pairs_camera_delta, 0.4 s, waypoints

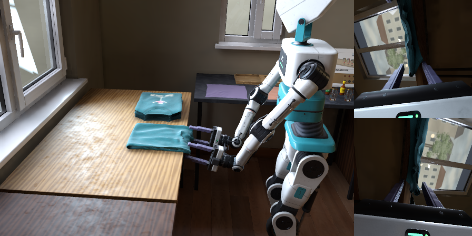R 72 85 2025, -98 -21 -1, 19 -90 -40, 62. L 58 164 1840, -96 -27 -3, -26 88 40, 62. Base. Camera 1651, 2 -92 -39

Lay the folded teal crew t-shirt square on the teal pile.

R: position x=+1 y=-4 z=+0 rotation rx=+0.2 ry=+0.3 rz=+0.1 grip=-5 | L: position x=+1 y=-3 z=-2 rotation rx=-0.3 ry=-0.1 rz=+0.0 grip=-5 | base forward=+0 left=+0 turn_left=+0.0
